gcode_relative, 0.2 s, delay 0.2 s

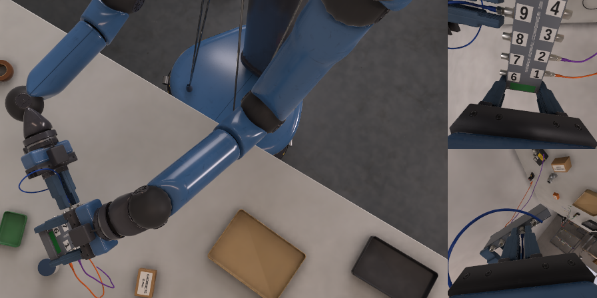R 642 -12 313, 47 86 -19, -67 20 -72, 14. L 707 41 403, 79 -51 -33, 47 86 -19, 60. Base. Camera 461 270 1326, -11 -9 -99, -62 78 0

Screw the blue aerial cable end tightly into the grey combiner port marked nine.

T1 G91 G1 X0.2 Y0.3 Z0.4 A-0.2 B-0.1 C0.1 S0.0
T2 G91 G1 X0.0 Y0.0 Z0.0 A0.0 B0.0 C0.0 S49.7
